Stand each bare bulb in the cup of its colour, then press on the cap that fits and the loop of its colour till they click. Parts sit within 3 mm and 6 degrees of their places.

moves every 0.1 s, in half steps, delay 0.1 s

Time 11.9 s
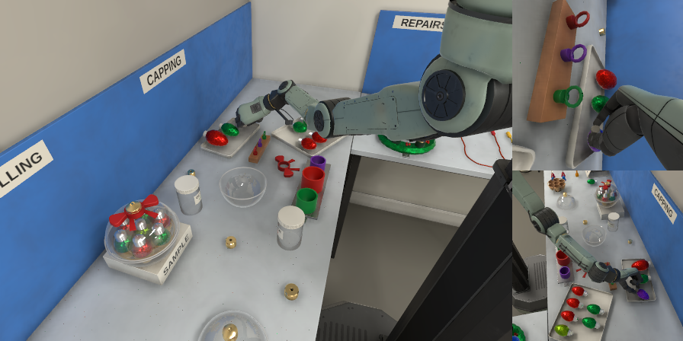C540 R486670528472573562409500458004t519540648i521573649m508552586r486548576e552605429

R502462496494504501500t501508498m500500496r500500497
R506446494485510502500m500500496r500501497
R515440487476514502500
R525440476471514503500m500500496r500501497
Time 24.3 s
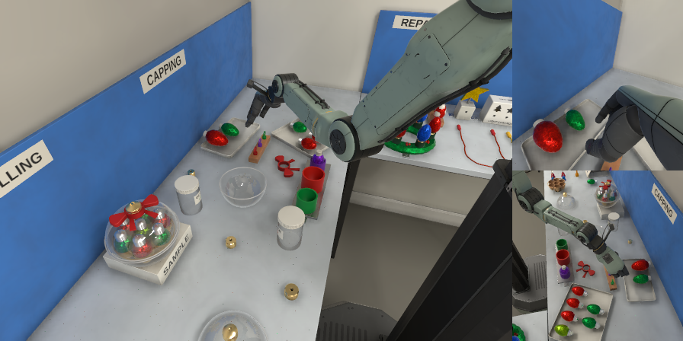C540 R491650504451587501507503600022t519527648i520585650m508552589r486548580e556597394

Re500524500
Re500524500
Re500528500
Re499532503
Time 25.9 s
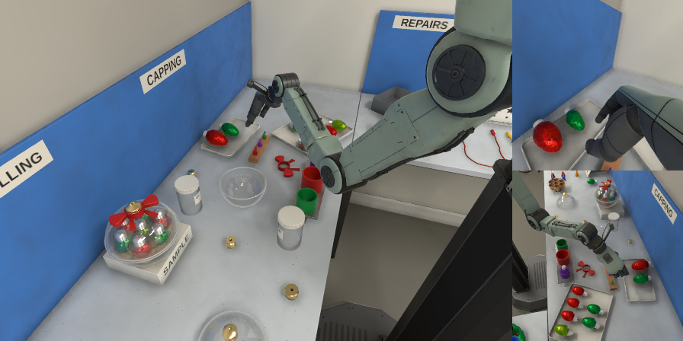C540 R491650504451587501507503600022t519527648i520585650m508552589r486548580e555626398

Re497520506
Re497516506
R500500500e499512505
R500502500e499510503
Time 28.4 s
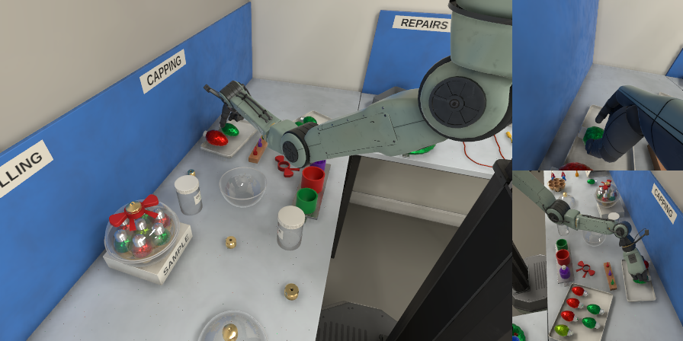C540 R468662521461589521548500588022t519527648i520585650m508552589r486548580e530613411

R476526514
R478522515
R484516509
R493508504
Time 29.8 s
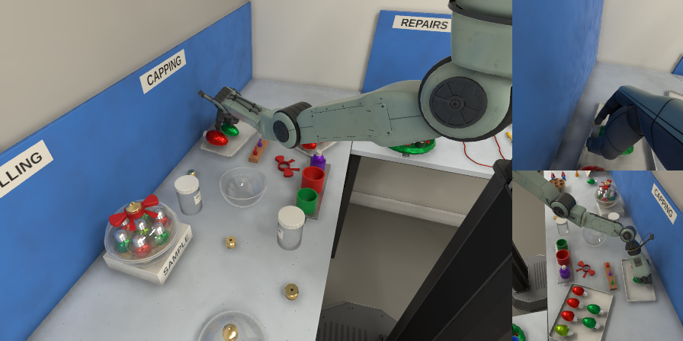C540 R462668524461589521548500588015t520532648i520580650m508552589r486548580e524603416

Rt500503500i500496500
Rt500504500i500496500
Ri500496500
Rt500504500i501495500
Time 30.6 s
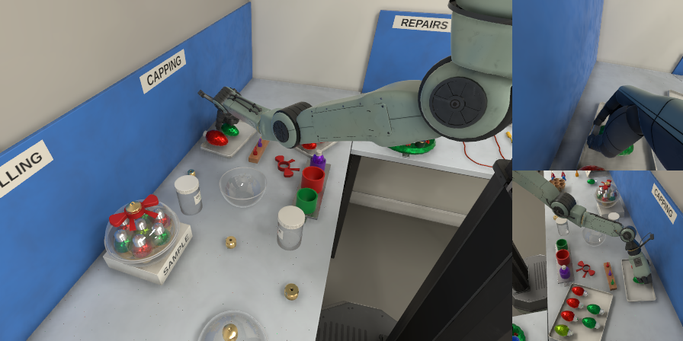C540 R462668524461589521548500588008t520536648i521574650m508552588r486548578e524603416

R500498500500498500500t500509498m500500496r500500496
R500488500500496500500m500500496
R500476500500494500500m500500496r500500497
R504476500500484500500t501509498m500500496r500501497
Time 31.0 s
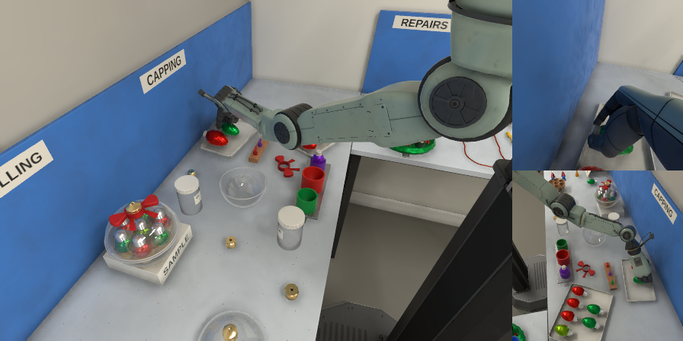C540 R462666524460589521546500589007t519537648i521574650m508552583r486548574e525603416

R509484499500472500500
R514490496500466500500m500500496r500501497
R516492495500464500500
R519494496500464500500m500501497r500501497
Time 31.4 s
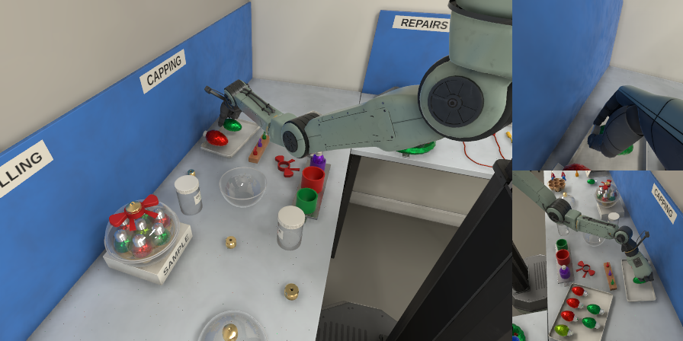C540 R464663523457590512527500596007t519537648i521574650m508552579r486549570e531610415

R519496496498464501500
R519498496499464503500
R520502495501464502500m500501499r500502499
R520504495500464500500
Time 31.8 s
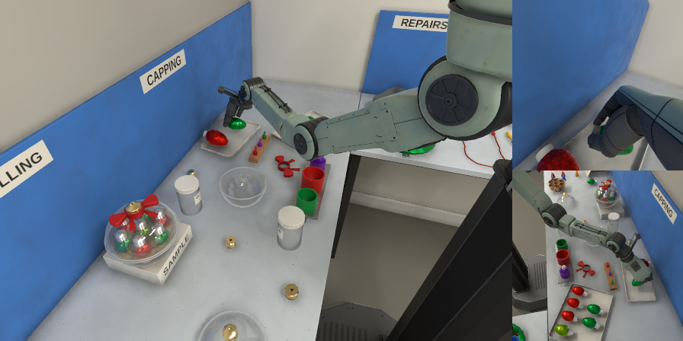C540 R468662522455589500499500600008t519537648i521574650m508553577r486550568e538613416

R516502495500464500500
R514504496500466500500
R514508496498470501500
R511506498498476501500
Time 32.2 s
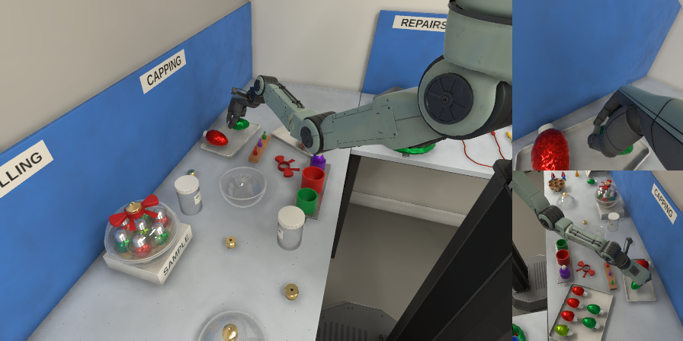C540 R471664520457590488473500596008t519537648i521574650m508554576r486552567e543611420

R504504500500484500500
R502502499
hold
hold
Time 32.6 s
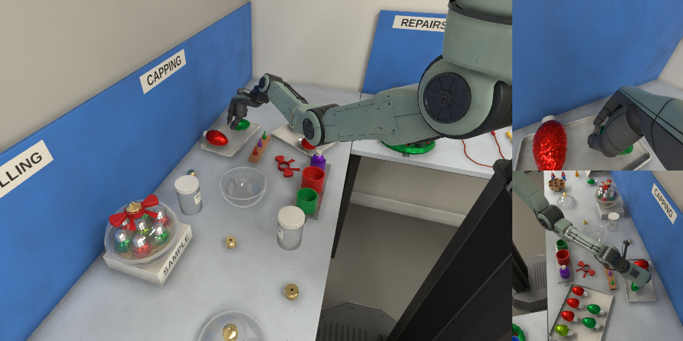C540 R472664520458589484464500593008t519537648i521574650m508554576r486552567e544608424

hold
hold
R500508500
R499516498
R499518498
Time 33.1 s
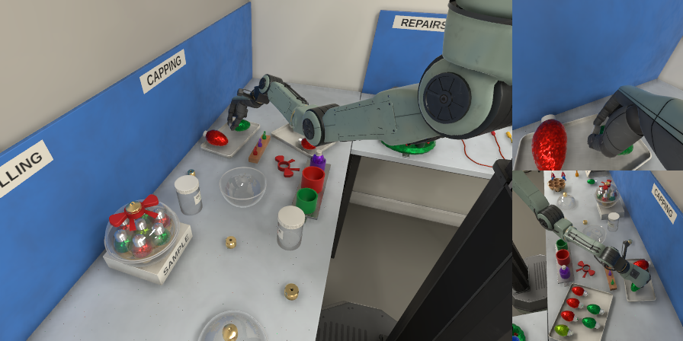C540 R472666520458589484464500593008t519537648i521574650m508554576r486552567e544608424

R500516500
R500508500
R500502500
hold
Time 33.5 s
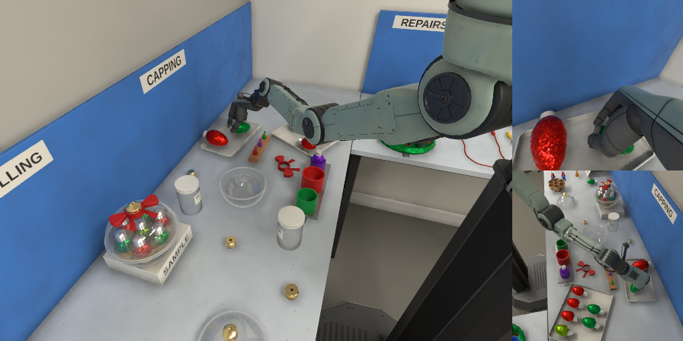C540 R472668520458589484464500593008t519537648i521574650m508554576r486552567e544607424

R500500500
Rt502507498i501493498
Rt500502500i500498500
Rt500499500i500501500
hold
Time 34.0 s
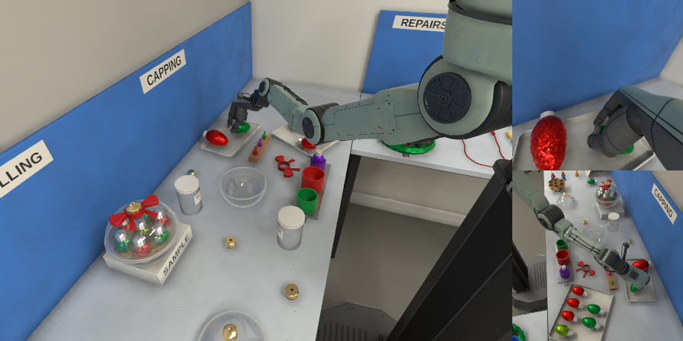C540 R472668520458589484464500593009t520536648i521575650m508554576r486552567e544607424

Rt500499500i500501500
Rt500499500i500501500
Rt500497500i500503500
Rt500493500i499507500m500499503r500498503
Rt500493500i499508500m500498505r500497507
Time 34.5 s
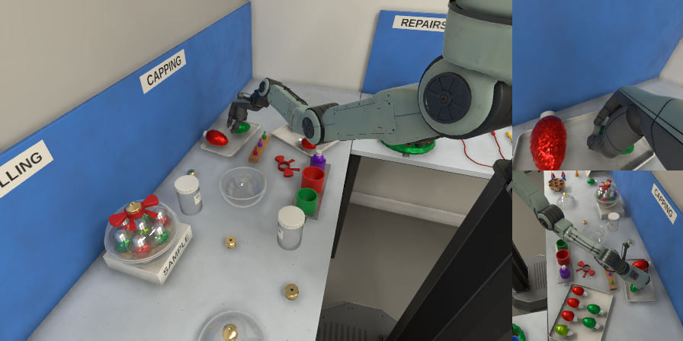C540 R472668520458589484464500593012t519534648i521577650m508554576r486552567e544607424

Rm500498509r500497508
Rm500499509r500498508
Rm500500504
Rm500500503r500500504
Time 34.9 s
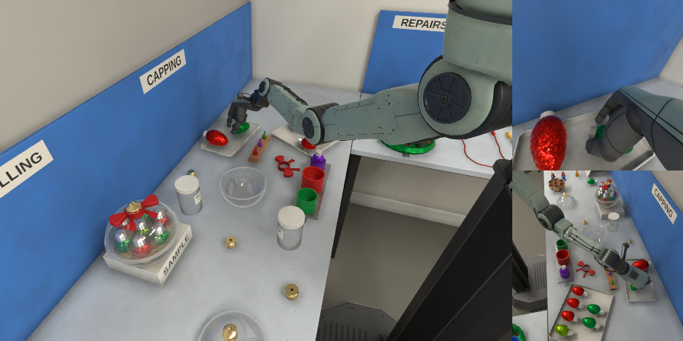C540 R472668520458589484464500593021t519528648i520585650m508552584r486548576e544607424

R499500498502500496500m500500503
R496498498507502489500
R495498496512502481500
R494498494517504477500m499501501
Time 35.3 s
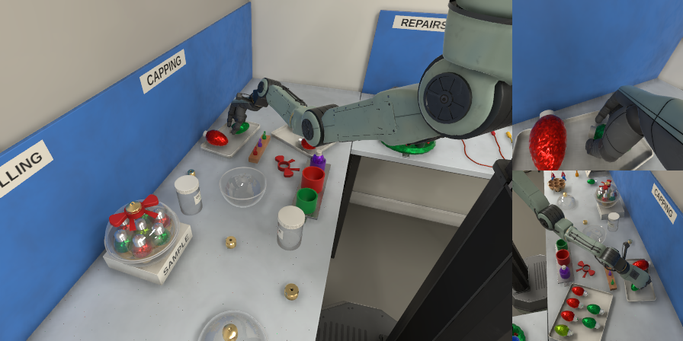C540 R472668520462591486464499593022t519527648i520585650m508552588r486548580e543608423

R493498495519504473500
R493498495521504472500
R494498497521506472500
R493500495520506470500
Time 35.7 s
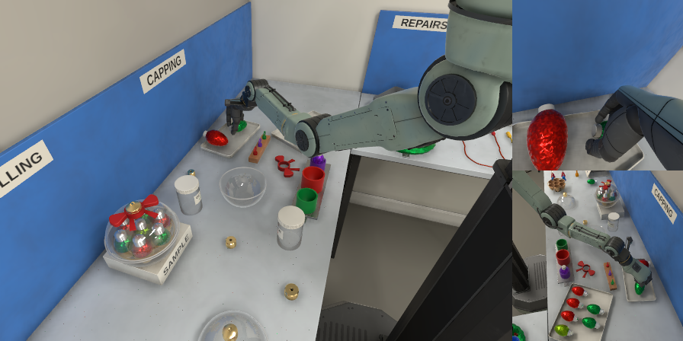C540 R472668520480598501466493594022t519527648i520585650m508552589r486548580e539612417

R492500493522504469500
R493498495522504471500
R493500495519504473500
R494500497518504476500
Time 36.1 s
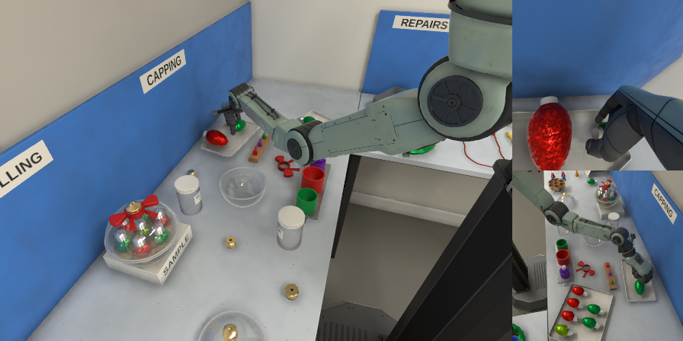C540 R471668519502599517467485593022t519527648i520585650m508552589r486548580e533614412

R496500498514504480500
R496502498508502486500
hold
R499500498502500499500
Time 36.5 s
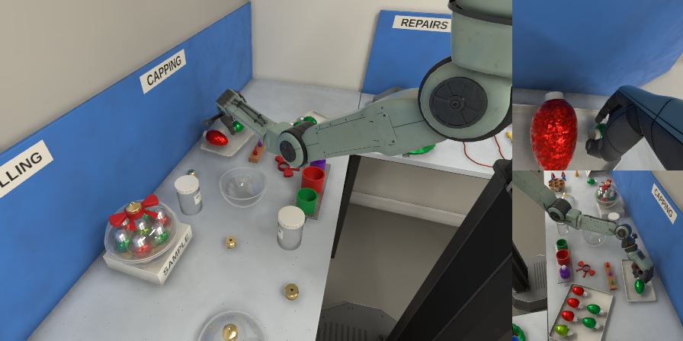C540 R471668519517595527467480592022t519527648i520585650m508552589r486548580e528613410

hold
hold
hold
hold
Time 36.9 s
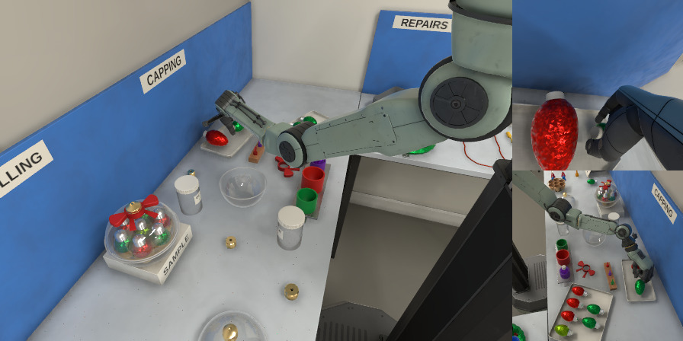C540 R471668519518594528467479592022t519527648i520585650m508552589r486548580e528613409

hold
hold
hold
hold
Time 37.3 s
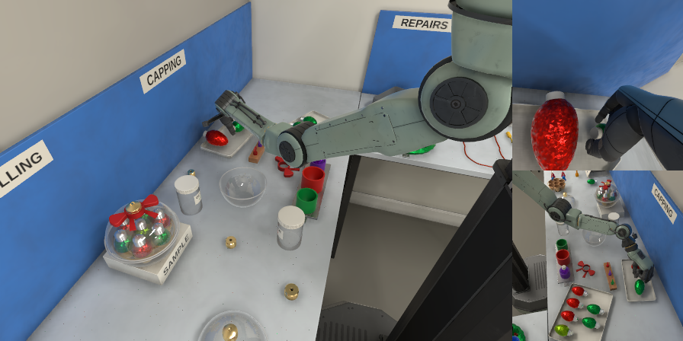C540 R471668519518594528467479592022t519527648i520585650m508552589r486548580e528613409

hold
hold
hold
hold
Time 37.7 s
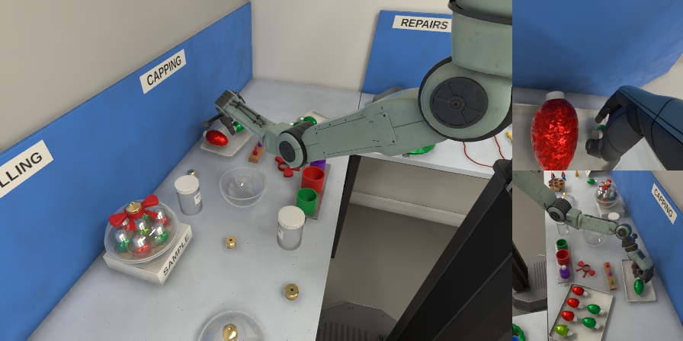C540 R471668519518594528467479592022t519527648i520585650m508552589r486548580e528613409

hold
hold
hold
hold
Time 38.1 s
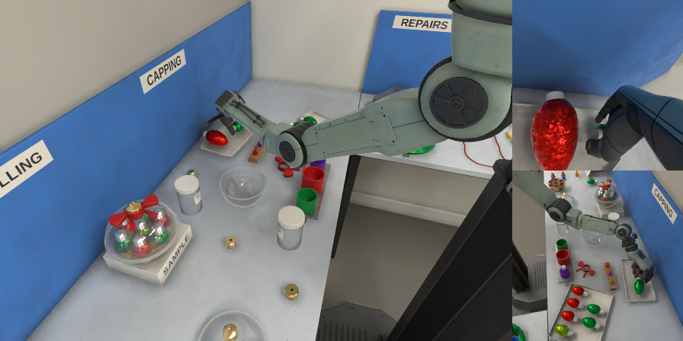C540 R471668519518594528467479592022t519527648i520585650m508552589r486548580e528613409

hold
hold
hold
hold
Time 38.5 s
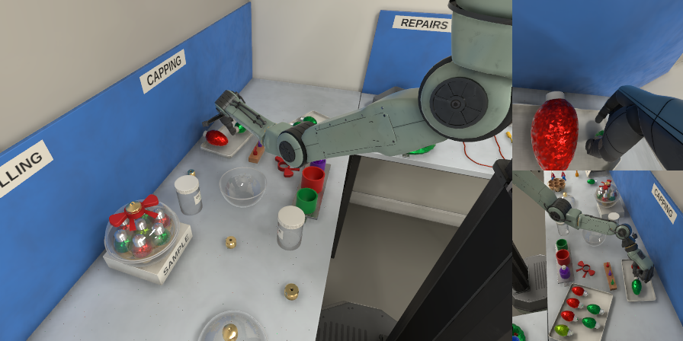C540 R471668519518594528467479592022t519527648i520585650m508552589r486548580e528613409

R498482497
R498468492
R499468491498492497500
R504478491498482492500
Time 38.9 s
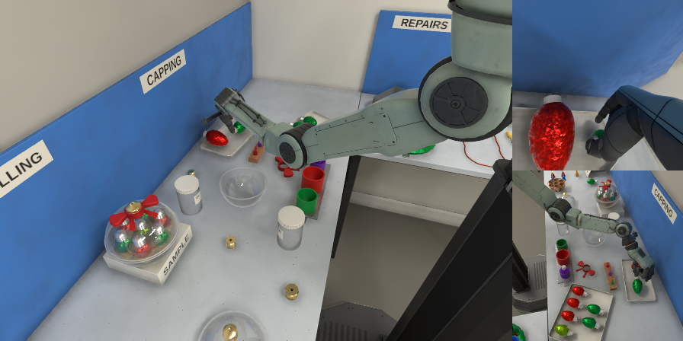C540 R471665519518594528467479592022t519527648i520585650m508552589r486548580e528614409

R509486495497474490500
R509492495496468489500
R510490497496466489500
R510492497493468488500
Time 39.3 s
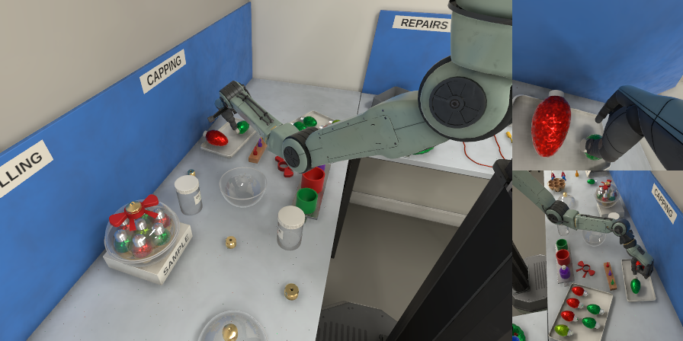C540 R472661517519594529449484584022t519527648i520585650m508552589r486548580e532617408

R511494496493468488500
R511492496496466489500
R511492496496468489500
R510494497496472489500
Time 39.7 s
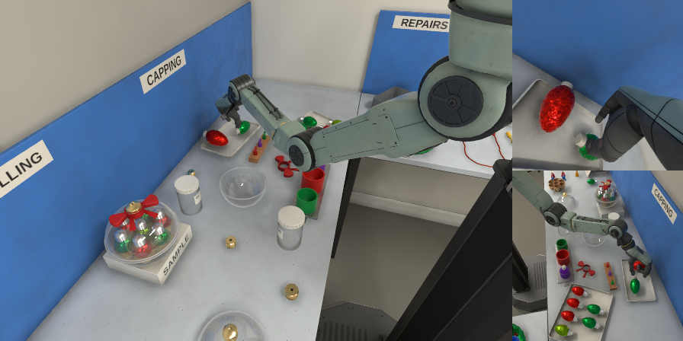C540 R474659516520593531428493569022t519527648i520585650m508552589r486548580e535617410

R508496498496478493500
R505498497497486495500
hold
R500498500
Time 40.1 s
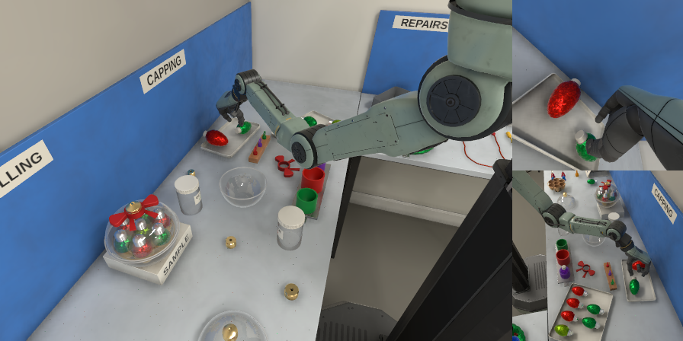C540 R476658516521592532417500555022t519527648i520585650m508552589r486548580e537616412

hold
hold
hold
R505510497500502500500
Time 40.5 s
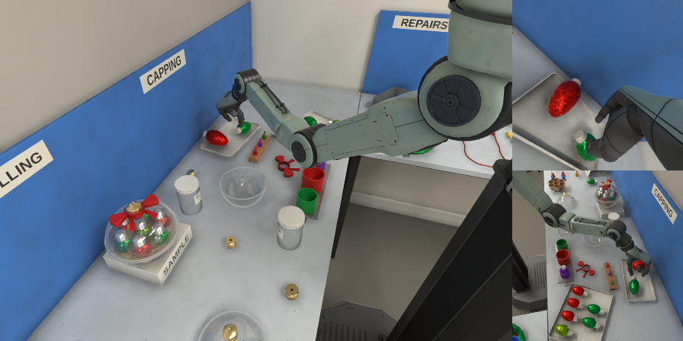C540 R476658516521592532417500555022t519527648i520585650m508552589r486548580e536616412

R508524493500504500500
R508534493500506500500
R507536496
R503532498502502499500
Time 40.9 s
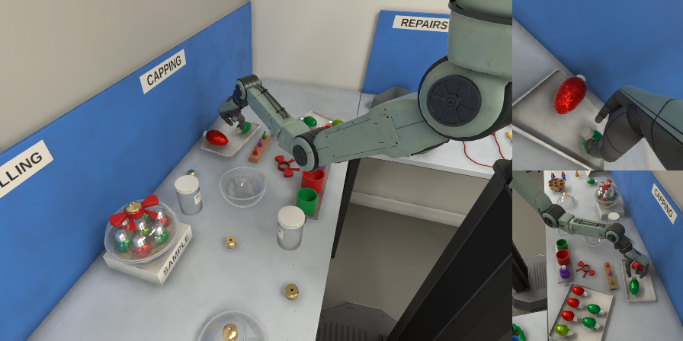C540 R478664515522592531418500558022t519527648i520585650m508552589r486548580e537618411

R502526499
hold
R500504500
hold
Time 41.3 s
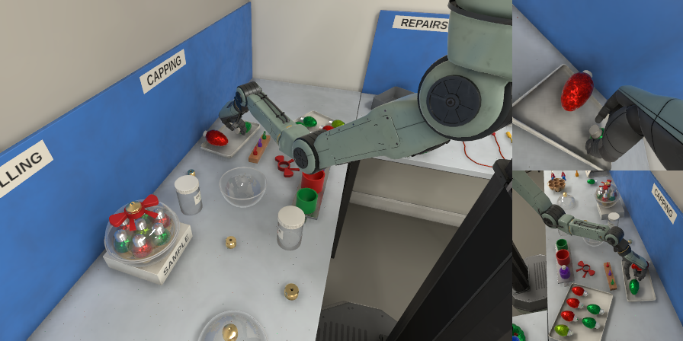C540 R478668514523592532419500558022t519527648i520585650m508552589r486548580e538619410

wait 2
Rt500503500i500496500
Rt500504500i500494500
Rt500504500
Rt500504500i500494500
Rt500503500i501494500
